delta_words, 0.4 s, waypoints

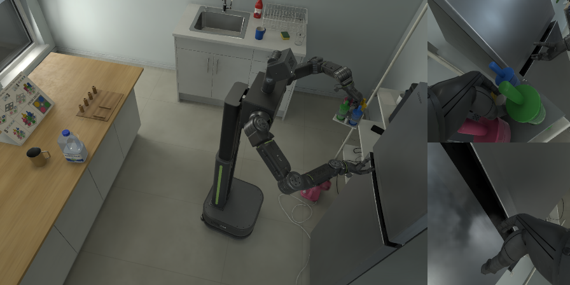R 877 1244 919, 82 -53 23, 55 83 -6, 75, tips 12 -5 104, 20 83 105, 5 83 105, -8 34 55, -18 33 50. L 823 1130 1216, 15 98 -11, -78 19 60, 10, tips 13 -23 105, 13 -55 105, 5 -38 53, -9 -36 47, -18 -35 43. Base. Camera 1611, 4 77 64, 100 -5 0

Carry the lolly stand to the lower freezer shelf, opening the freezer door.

R right 35 near 8 tipaway 0 close 1t500501500i500500500m500499500r500500500l500500500 L left 1 up 2 close 10t499487496i502511497m500500501r500500500l500500500
